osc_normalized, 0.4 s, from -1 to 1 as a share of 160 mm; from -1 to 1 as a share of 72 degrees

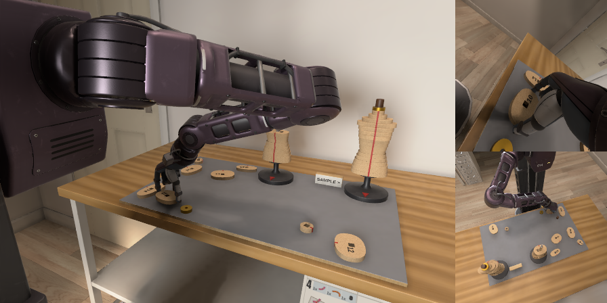R 335 -21 33, -3 0 -100, 29 96 -1, 46, tips 13 -1 105, 13 77 105, 5 37 52, -8 36 47, -19 35 43. Base. Camera -207 -421 360, 87 37 -31, 39 -92 -1

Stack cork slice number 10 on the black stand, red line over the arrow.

[-0.012, 0.028, -0.055, -0.007, -0.015, -0.173, 0.21, -0.005, -0.088, -0.006, -0.005, 0.086, 0.000, 0.000, 0.000, 0.000, 0.000, 0.000, 0.000, 0.000, 0.000, 0.000, 0.000, 0.000, 0.000]
